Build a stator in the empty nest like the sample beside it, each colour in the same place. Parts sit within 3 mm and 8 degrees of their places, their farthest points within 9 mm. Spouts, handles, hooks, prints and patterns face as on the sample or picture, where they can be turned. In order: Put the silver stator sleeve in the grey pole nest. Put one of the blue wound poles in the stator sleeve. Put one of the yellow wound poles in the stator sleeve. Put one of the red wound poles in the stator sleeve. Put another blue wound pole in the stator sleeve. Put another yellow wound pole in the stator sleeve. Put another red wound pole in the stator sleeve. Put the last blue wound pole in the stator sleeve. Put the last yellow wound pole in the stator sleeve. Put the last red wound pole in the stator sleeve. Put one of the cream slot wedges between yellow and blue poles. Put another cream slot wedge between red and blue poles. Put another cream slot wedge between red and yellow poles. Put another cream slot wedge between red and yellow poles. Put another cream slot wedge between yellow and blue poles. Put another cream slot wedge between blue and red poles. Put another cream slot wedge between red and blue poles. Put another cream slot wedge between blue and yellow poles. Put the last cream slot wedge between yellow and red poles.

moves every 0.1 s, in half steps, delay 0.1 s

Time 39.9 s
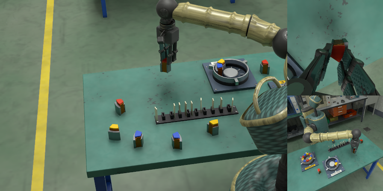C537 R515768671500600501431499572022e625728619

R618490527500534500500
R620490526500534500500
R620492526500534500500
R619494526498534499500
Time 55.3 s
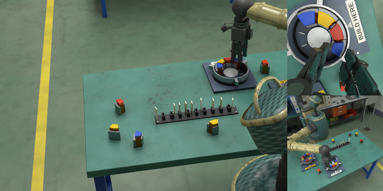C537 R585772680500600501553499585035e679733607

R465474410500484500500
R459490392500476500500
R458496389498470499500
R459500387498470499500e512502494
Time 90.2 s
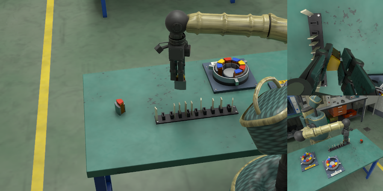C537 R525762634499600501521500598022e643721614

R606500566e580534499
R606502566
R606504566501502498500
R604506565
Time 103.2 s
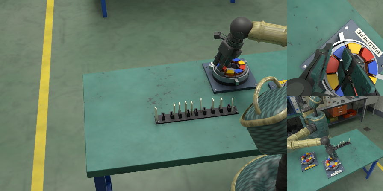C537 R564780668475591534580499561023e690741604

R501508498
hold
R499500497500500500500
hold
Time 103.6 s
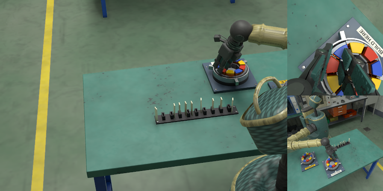C537 R565782668475591534580499561023e690742604

hold
R498500499500500500510
R498496499500500500508
R500484500
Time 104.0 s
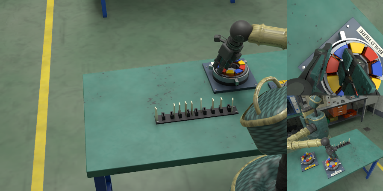C537 R564781668475591534580499561031e690742604

R500470500500498500500
R499448493498492499500
R500432482496482498500e497488496
R501446470495462496500e504498497
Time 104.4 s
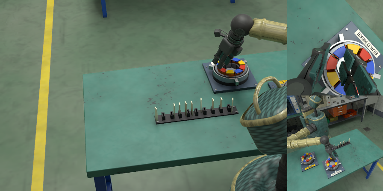C537 R565769666472591530572499569031e690739603

R504470460493442492500e505504498
R505488453492434489500e504508500
R504494451494434488500
R502498450494434488500
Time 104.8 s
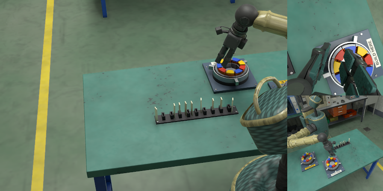C537 R566767656470595511532499595031e691741603

R504500449494432488500
R504504449497432488500
R505506452500434487500
R504506451502434487500
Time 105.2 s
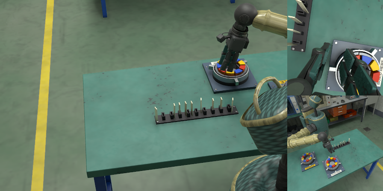C537 R567767646476597498488499599031e689740604

R504508451502434487500
R505510452503434488500
R505512453505434489500e489504508
R505512453505434489500e489504508
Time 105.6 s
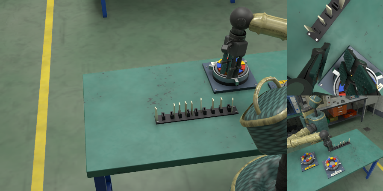C537 R568770636487599492441499581031e687741605

R506512454507434490500e493502505
R504514455509434491500
R505516458510434494500
R505518462509442495500
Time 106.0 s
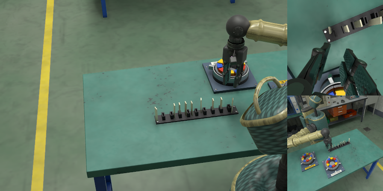C537 R570773625498600496407499537031e687741606

R504518469508450497500
R501514480505464498500
R498510490504480497500
R499504497501492498500
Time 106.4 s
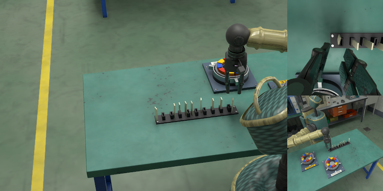C537 R570776622500600500401500514031e687742606

R501502498500498500500
hold
hold
R498498499500500500482
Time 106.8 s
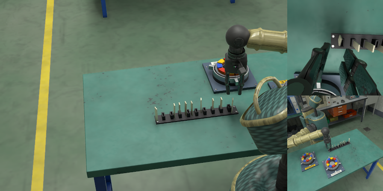C537 R570777622500600500401500514031e687742606

hold
hold
hold
R498500499
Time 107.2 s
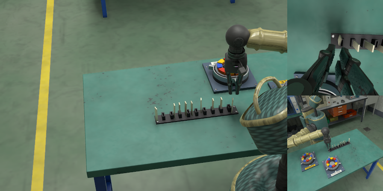C537 R570776622500600500401500514013e687742606

R497504492
R495510487500498500500
R496520485
R495532487
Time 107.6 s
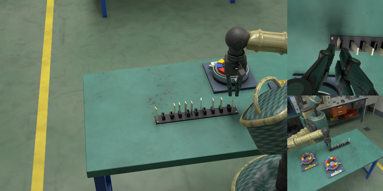C537 R570780619500600500401500513013e687743606

R498530490
R500520496
R500508500
hold
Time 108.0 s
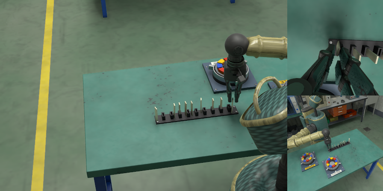C537 R570784619500600500401500513013e688744606

R498500499
hold
R498500499500500500487
hold
hold
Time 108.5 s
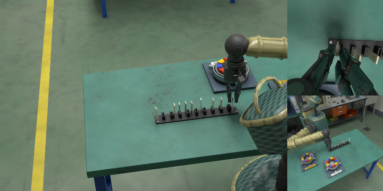C537 R569784618500600500401500513003e688744606

hold
R501498498
R500488500
R500472500
R500450500
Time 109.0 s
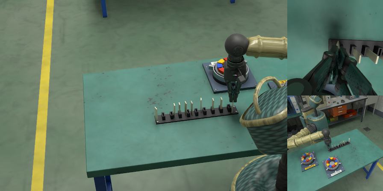C537 R570781619500600500401500513002e688743606

R501432507500502500500e492482498
R511432538500512500500
R521442572500522500500
R529458593500530500500
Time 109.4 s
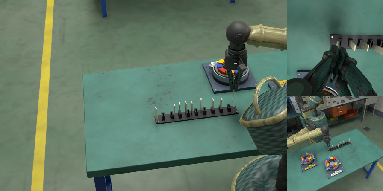C537 R572767627499600499402499521002e687740605

R531472601501536498500
R532480604501538498500
R532486604503536499500
R532490604503536499500
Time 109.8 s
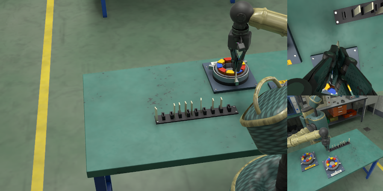C537 R579762650499600499412500547002e686739606

R532494604503538499500
R533500607503538499500e481502513
R532506604503536499500e478504514
R528512591503532499500e478502514
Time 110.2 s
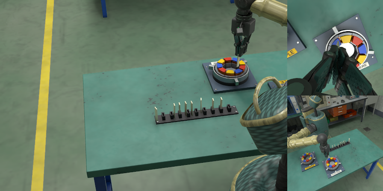C537 R585761670499600499426500567002e681739608

R523514573503526499500
R513516546503518499500
R506518525503512499500
hold
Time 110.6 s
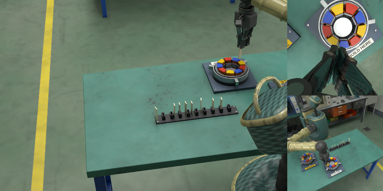C537 R590764684499600499438500579002e679739610

hold
hold
R498510499498500499500
R497520501496500498500
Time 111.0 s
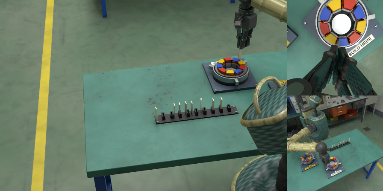C537 R590765684500600500439500580002e679740610

R497526501
R498528499
R499530497
R498538499
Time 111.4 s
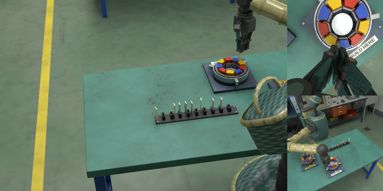C537 R590771684500600498439501580002e679741610

R498542499
R500540500
R502534501
R502530501
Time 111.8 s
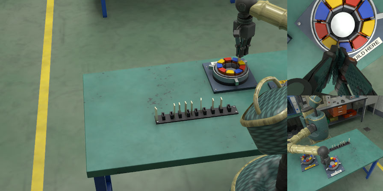C537 R589778684500600498439501579002e681744610

R500526500
R500526500
R499528502
R499536502
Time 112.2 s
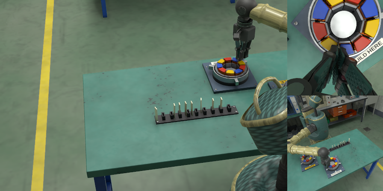C537 R589780684500600499439501580002e681745610

R501542503
R501544503
R501528503
R501512503
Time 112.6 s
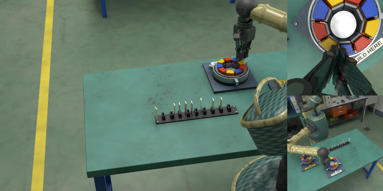C537 R589780684499600499439500580002e681745610

R501508503
hold
R500508500
hold
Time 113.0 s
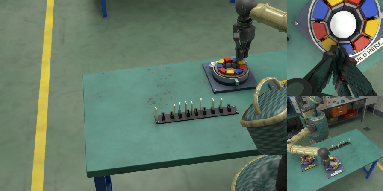C537 R589780684500600498439501580002e681744610

R500508500501500498510
R500504500501500498507
R498496499500500500500
R497478496
R497466496
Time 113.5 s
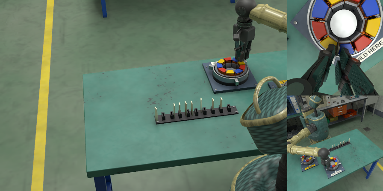C537 R590780684500600498439501580013e681744610

R496448494
R493436486500504500500
R481450456500524500500e503486493
R469478425501544498500e514494489
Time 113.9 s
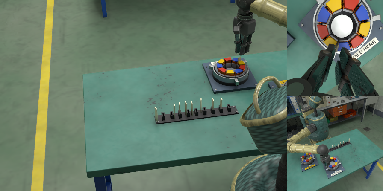C537 R588768682499600498443501582013e680740609

R466496417501554498500e517494488
R465498419500560500500e517494488
R466500422500562500500
R468504423498564499500
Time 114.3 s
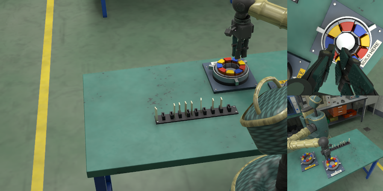C537 R581767664499600500481500598013e683738607

R468506423498564499500
R467506425500562500500
R467506425500562500500
R468506423500562500500
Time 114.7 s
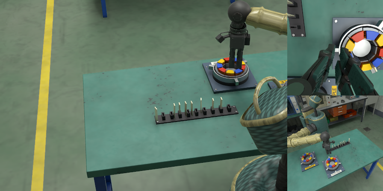C537 R574768646500600501534500594013e684735605

R468508423497562501500
R469508425497562501500e495486496
R469508425498562499500e492484498
R469510425498564499500
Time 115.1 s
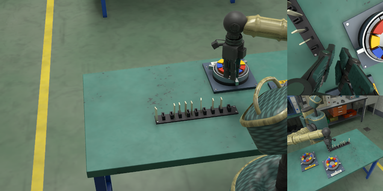C537 R567770629500600500573500568013e683731603

R469512425500562500500
R470514428500560500500
R473516436498556499500
R477516447498548499500
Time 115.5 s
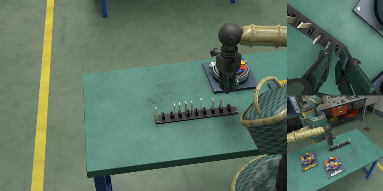C537 R562773615500600501594500534013e680724602

R485516466498532499500
R493512481500518500500
R497508492499510502500
hold
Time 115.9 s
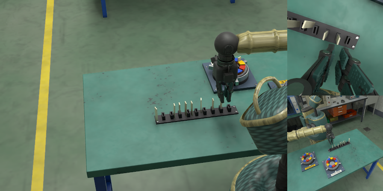C537 R559776608500600500599500512013e679722601

hold
hold
hold
R497502507
R496508513500502500500
